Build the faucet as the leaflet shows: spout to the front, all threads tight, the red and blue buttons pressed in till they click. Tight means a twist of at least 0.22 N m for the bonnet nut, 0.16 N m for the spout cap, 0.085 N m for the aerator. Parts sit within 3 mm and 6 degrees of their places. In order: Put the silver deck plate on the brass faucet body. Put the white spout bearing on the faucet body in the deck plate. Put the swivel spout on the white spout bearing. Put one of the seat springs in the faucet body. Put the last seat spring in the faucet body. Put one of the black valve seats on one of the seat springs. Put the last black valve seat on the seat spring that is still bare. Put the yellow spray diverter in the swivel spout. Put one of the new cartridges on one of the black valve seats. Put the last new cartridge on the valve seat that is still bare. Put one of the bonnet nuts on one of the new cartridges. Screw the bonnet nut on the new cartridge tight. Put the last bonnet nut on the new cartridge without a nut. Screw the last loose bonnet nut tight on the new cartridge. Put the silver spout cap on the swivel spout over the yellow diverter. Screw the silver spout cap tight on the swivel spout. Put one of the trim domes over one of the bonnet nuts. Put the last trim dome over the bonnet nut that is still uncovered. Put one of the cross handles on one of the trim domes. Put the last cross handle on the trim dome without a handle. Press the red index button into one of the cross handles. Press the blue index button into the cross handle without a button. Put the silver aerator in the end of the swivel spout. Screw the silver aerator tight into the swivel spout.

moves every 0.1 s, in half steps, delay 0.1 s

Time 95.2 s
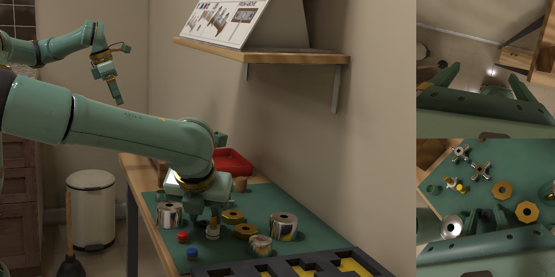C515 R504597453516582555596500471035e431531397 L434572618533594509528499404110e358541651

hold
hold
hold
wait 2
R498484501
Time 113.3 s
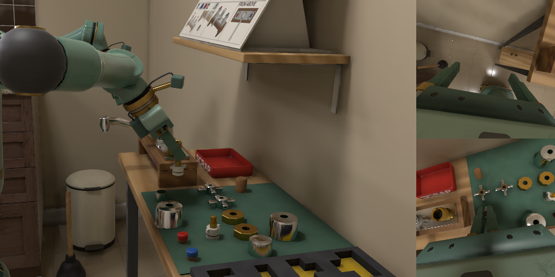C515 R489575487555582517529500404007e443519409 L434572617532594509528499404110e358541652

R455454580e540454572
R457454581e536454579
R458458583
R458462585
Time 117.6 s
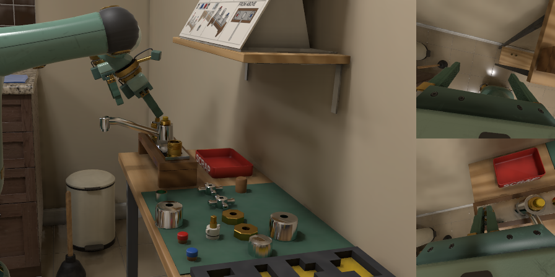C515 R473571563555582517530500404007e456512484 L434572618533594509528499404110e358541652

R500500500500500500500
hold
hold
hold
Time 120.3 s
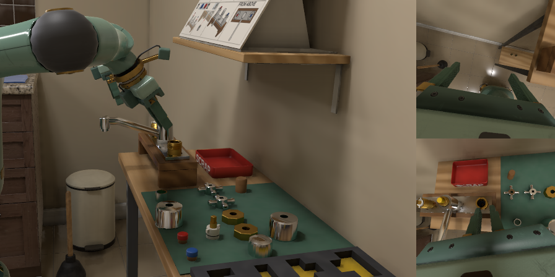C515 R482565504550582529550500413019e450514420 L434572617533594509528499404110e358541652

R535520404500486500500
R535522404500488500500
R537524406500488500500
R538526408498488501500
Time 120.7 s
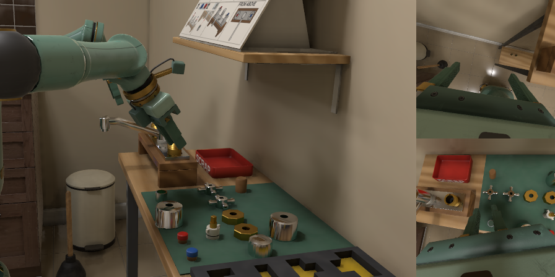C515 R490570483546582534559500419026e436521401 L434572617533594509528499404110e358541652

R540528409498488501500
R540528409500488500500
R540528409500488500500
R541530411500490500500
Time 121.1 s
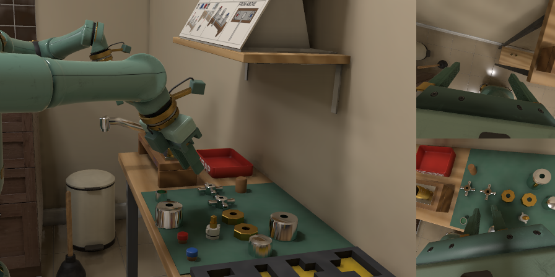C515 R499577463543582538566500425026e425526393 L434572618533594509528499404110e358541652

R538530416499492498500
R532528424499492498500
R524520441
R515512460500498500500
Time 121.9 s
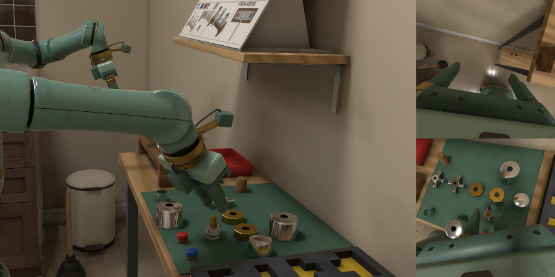C515 R509585441540582541571500430026e421528390 L434572618533594509528499404110e358541652

hold
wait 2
R498508499
R498518499499500498500
R499524498
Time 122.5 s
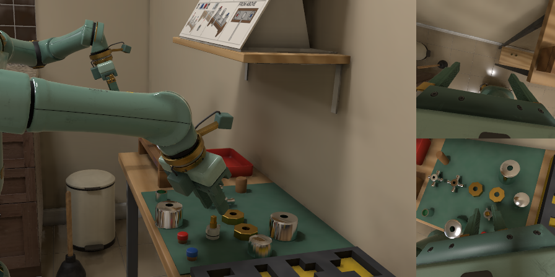C515 R508586441540582541571500430026e421528390 L434572618533594509528499404110e358541652

R499522498
hold
R498504501
hold
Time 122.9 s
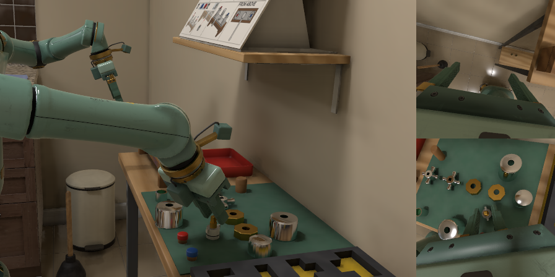C515 R508590440541582541571500430026e421529391 L434572617532594509528499404110e358541652

R500500500500500500474
R500498500
hold
hold
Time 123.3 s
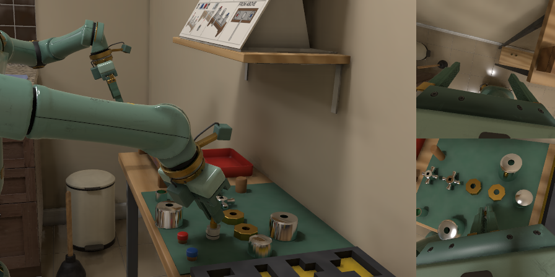C515 R508590441541582541571500430007e422529391 L434572618532594509528499404110e358541652

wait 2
R498484501
R499470502
R495464512500502500500
R489466526500504500500
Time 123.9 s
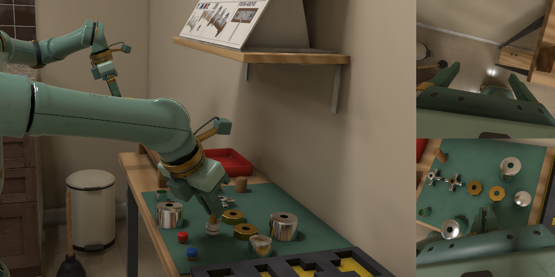C515 R508587441541582541571500430007e421529390 L434572617532594509528499404110e358541652

R480472552500508500500
R472476575500512500500
R467476587500516500500e522488510
R463476588501518502500e527482515
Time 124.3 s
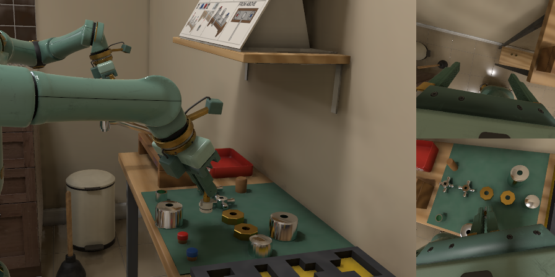C515 R505582449543582538568499426007e421528391 L434572617532594509528499404110e358541652

R461472588501520502500
R461472588500520500500
R461470586500522500500
R458470585501522502500
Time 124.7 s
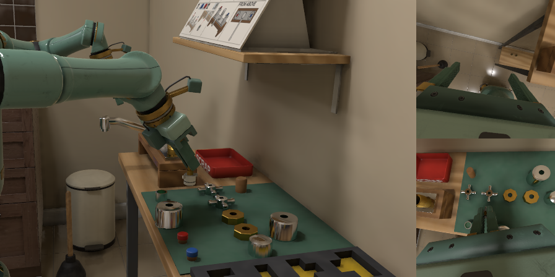C515 R496575471548582531555499416007e429524395 L434572618532594509528499404110e358541652

R458468585501522502500
R458468585500520500500
R460468585500518500500e561454580
R460472585502518499500
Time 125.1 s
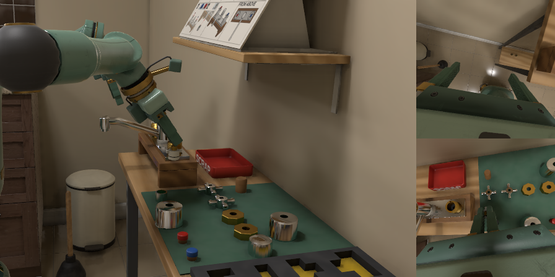C515 R488569488552582524542500409007e442518408 L434572617532594509528499404110e358541652

R466484575500514500500
R474494562500508500500
R484500544501506502500
R490504530
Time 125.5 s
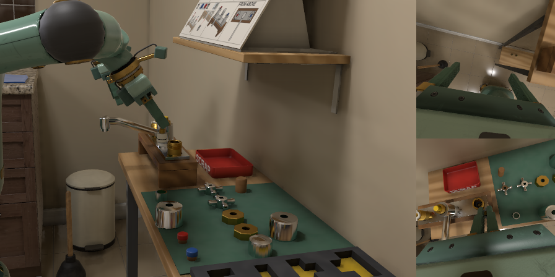C515 R480564506555582517531499405007e452510426 L434572618532594509528499404110e358541652

R492502517502502499500
hold
R498500501
R500500500
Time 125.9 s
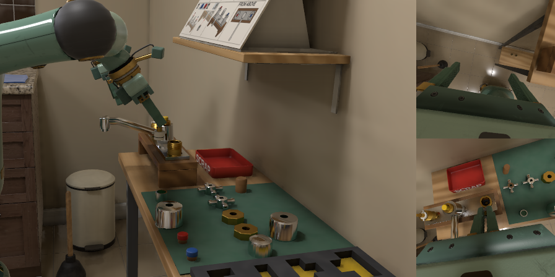C515 R478565511555582516528500404007e455510431 L434572618532594509528499404110e358541652

hold
hold
hold
R507500502
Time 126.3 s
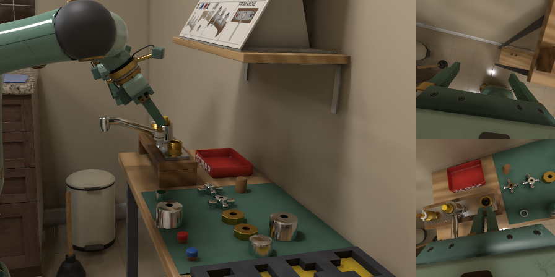C515 R479565512555582516528500404007e455510431 L434572618533594509528499404110e358541652

R516500506
R528500509
R534502511498498499500
R530502510
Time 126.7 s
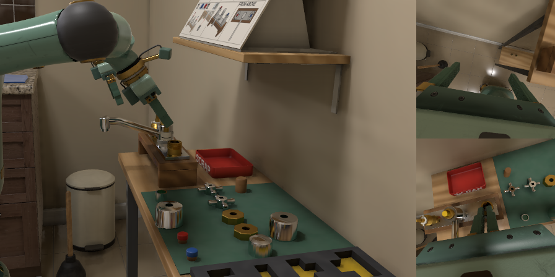C515 R483565513555582516528500404007e455511432 L434572618532594509528499404110e358541652

R521500506
R509498502502500499500
hold
hold
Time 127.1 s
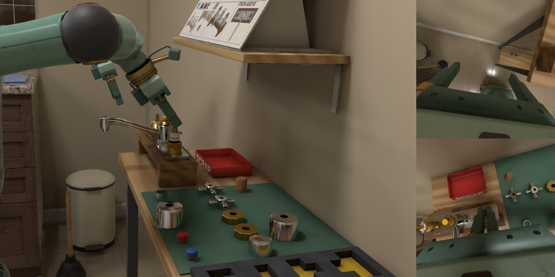C515 R487566514555582516529500404007e456511434 L434572618533594509528499404110e358541652

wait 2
R500502500
R500508500
R500510500
R498510501
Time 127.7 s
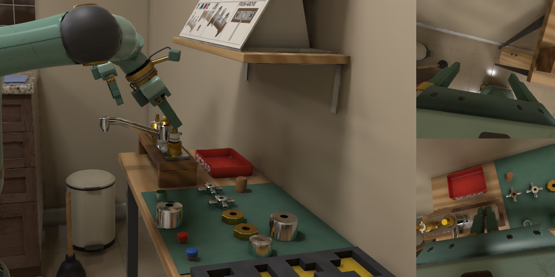C515 R487567514555582516529500404007e456512434 L434572618533594509528499404110e358541652

R498510501
R498510501
R498510501
R498510501
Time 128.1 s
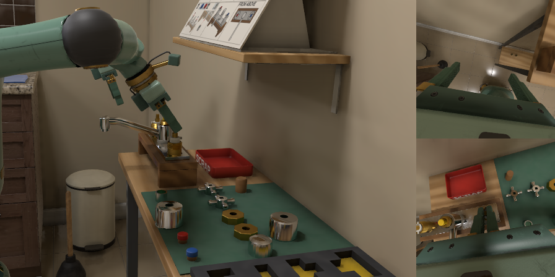C515 R487569514555582516529499404007e456513434 L434572617532594509528499404110e358541652

R500510500
R500508500
R498504501
hold
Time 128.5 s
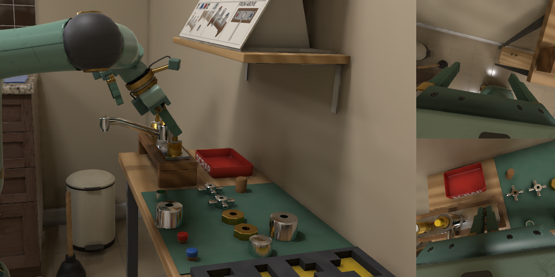C515 R487571514555582516529500404007e457514434 L434572618533594509528499404110e358541652

R500500500500500500500
hold
hold
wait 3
R498500501500500500515
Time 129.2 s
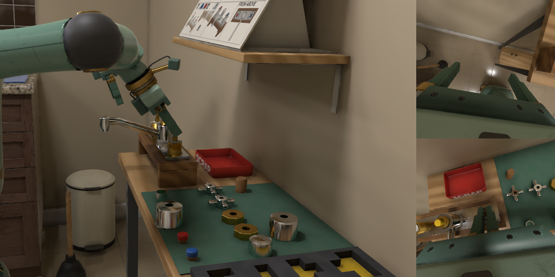C515 R487571514555582516529499404007e457514434 L434572618533594509528499404110e358541652

R498500501500500500512
hold
R500490500
R499476498
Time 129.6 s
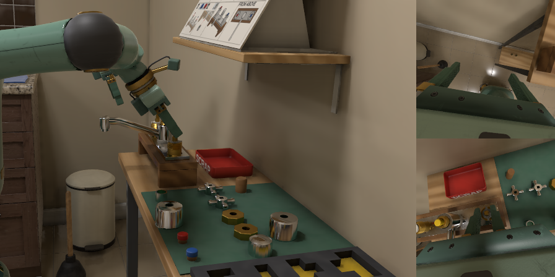C515 R487571514555582516529499404022e457514434 L434572618532594509528499404110e358541652

R503472489
R509478474500502500500
R517490458500504500500
R523500443500508500500
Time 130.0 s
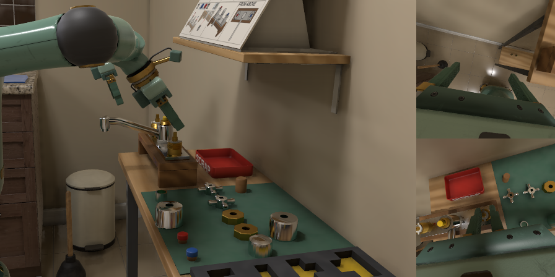C515 R489566511555582516528500404019e455512431 L434572618533594509528499404110e358541652

R531510426500510500500
R537516412500512500500
R539520405500514500500
R539522405500516500532
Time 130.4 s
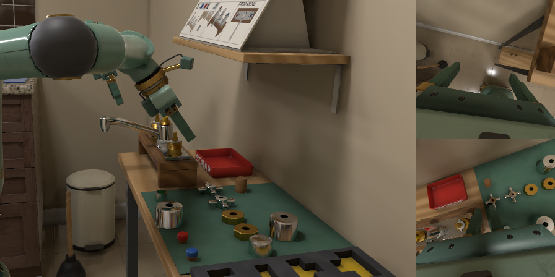C515 R495568496556582512521500402019e450516419 L434572618533594509528499404110e358541652

R541524405500518500500e465516452
R542524407500518500500e467512460
R544526408500518500500
R544530408500518500500
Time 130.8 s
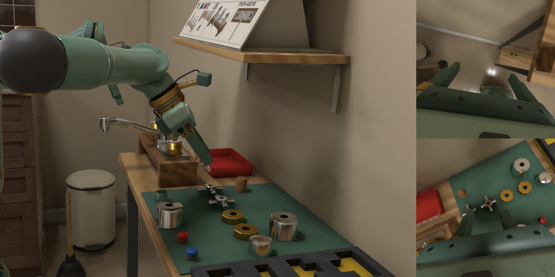C515 R506574472557582504507500400051e442520408 L434572618533594509528499404110e358541652

R545534412500516500500
R548538415500516500500
R546538422500514500500
R542536431499510498500
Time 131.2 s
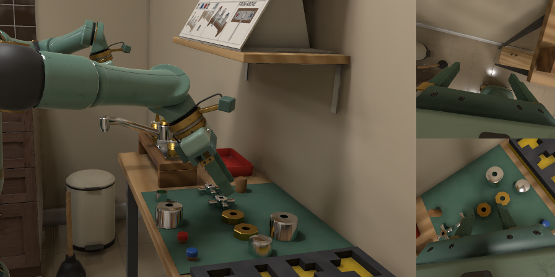C515 R515582455556583498496500400051e438525402 L434572617533594509528499404110e358541652

R535530448499506498500
R523522466499504498500
R511512482500504500500
R506504492
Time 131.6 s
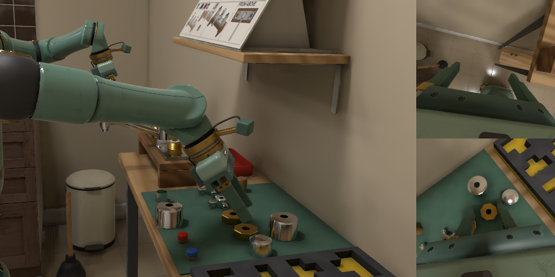C515 R523589443557582494490500401051e437528402 L434572617533594509528499404110e358541652

hold
hold
hold
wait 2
R498514501499500498500e500498500
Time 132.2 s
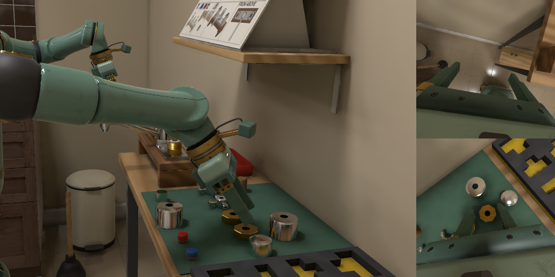C515 R524590442556582494489500401051e437528402 L434572618533594509528499404110e358541652

R498530499
R498534499499498498500
R498532501
R498518501
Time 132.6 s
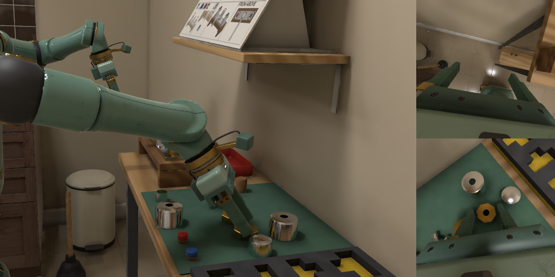C515 R523595442557582494490500401051e438529402 L434572618532594509528499404110e358541652

R498506501
hold
hold
R500498500500500500460
R500498500500500500460
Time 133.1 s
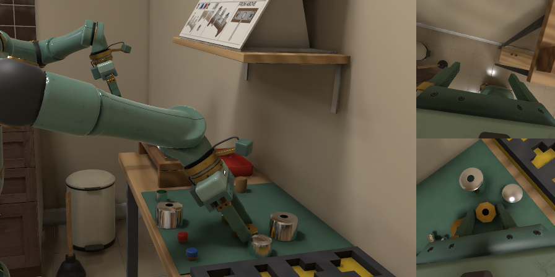C515 R523598442557582494490500400051e438530403 L434572618533594509528499404110e358541652

R500498500500500500460
R498498501500500500490
R498500501500500500490
R499500498500500500490
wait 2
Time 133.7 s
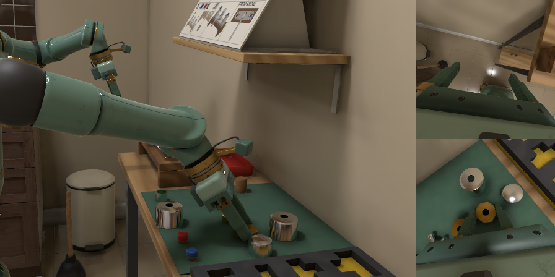C515 R523597442557582494490500400042e438530403 L434572618533594509528499404110e358541652

hold
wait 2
R498484501
R496468501
R490460509
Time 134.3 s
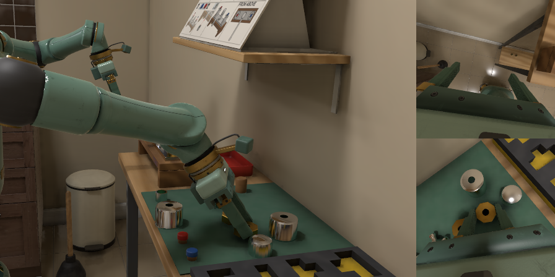C515 R523596442557582494490500400042e438530403 L434572618532594509528499404110e358541652

R481460522
R467460545500496500500
R454456563500494500500
R445456576500494500500e509478510
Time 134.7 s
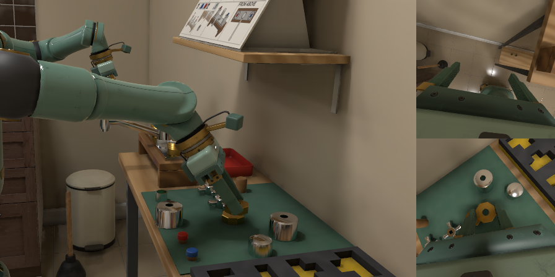C515 R518587449558582495492500400042e437527402 L434572617532594509528499404110e358541652

R442456581500492500500
R442460586500490500500
R442462588501490502500
R442464588501490502500
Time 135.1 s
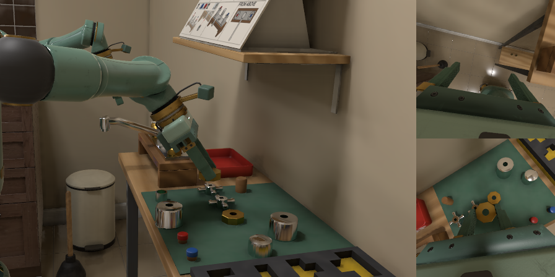C515 R505577468558581499498500400042e439523404 L434572618532594509528499404110e358541652

R443464590500490500500e533468542
R443466592500490500500
R444466593501488502500
R446470593501488502500
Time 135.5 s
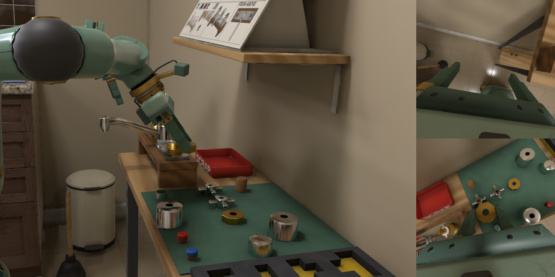C515 R493570487558581503506500400042e446517414 L434572618532594509528499404110e358541651

R448472594500488500500
R451474596500488500500
R451476598500488500500
R454478599500490500500e525470593
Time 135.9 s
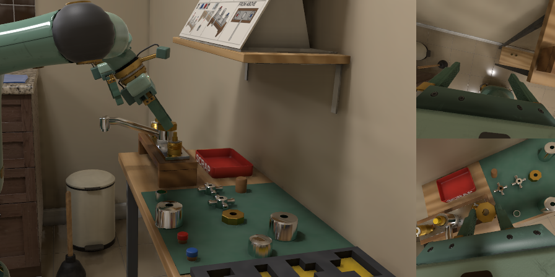C515 R483564506557582508513500401042e454511430 L434572618532594509528499404110e358541651

R456484598501490502500e518474597
R458490600501490502500
R459494602502490499500
R461504603502490499500
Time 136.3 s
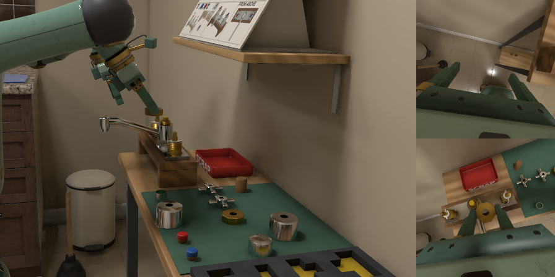C515 R473561528556582511521499402042e459506452 L434572618532594509528499404110e358541652

R465510602502490499500
R469514592502492499500
R473518579
R479516558502496499500
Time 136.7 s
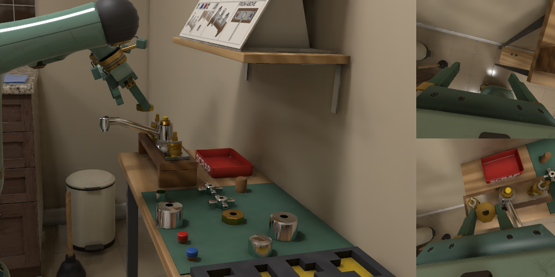C515 R464563552555582515527500404042e458507474 L434572618532594509528499404110e358541652

R488510537
R495504518
R498502507
hold
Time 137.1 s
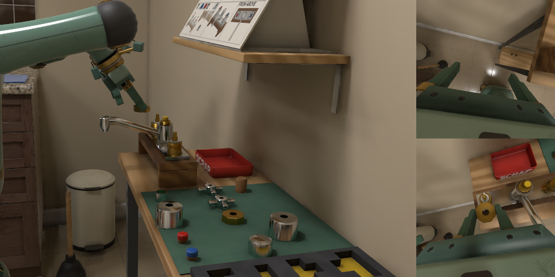C515 R462565560555582517529500404042e456509484 L434572618532594509528499404110e358541652

hold
hold
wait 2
R507500502
R518500505
